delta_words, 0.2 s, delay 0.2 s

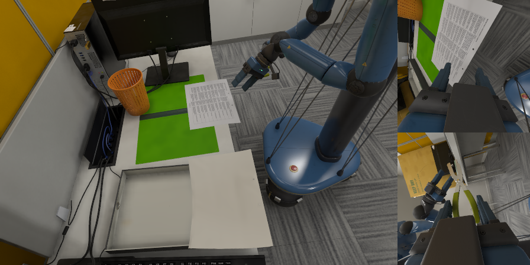R 232 701 959, -38 0 -92, 6 100 -2, 60. L 108 623 767, -66 74 -13, 68 66 32, 60. Base. Camera 1436, -9 76 64, 99 11 0

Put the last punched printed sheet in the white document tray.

R right 1 away 4 tipaway 0 close 1 L left 11 down 44 near 1 tipnear 11 cw 11 tipleft 16 B500500500
